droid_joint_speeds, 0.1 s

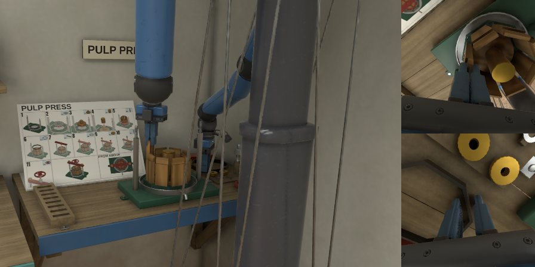R joints 1 24 35 0 -59 -44, 510 -225 760, 0 0 -100, -68 73 0, 22. L joints -26 6 90 0 -95 159, 437 47 913, 0 0 -100, -73 -69 0, 7. Torso joints 835. Base. Camera -804 650 1270, 82 -53 -23, -53 -85 5

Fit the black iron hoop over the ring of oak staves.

[0.00, 0.02, -0.04, 0.00, 0.02, 0.00, 0.77, 0.01, 0.00, -0.26, 0.00, 0.25, 0.00, 1.00, 0.000, 0.000, 0.000, 0.00]
